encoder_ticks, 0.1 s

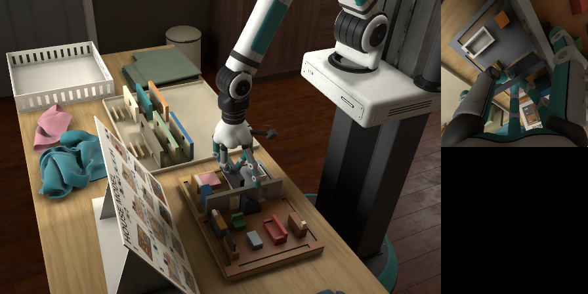R joints -13 29 120 7 31 8, 493 116 100, -1 6 -100, 100 -2 -1, 8, tips 0 -13 146, 89 -29 145, 7 10 146, -7 9 146, -100 -33 140. Torso joints 683. Base. Camera 920 954 867, -34 -73 -60, -92 40 3
1902,2380,3415,2129,2397,2136,8,0,-13,146,89,-29,145,7,10,146,-7,9,146,-100,-33,140,683,0,0,2048

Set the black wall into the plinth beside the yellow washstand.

1894,2392,3401,2129,2415,2144,0,0,3,136,89,-29,145,3,-2,139,-2,-3,138,-100,-33,141,683,0,0,2048
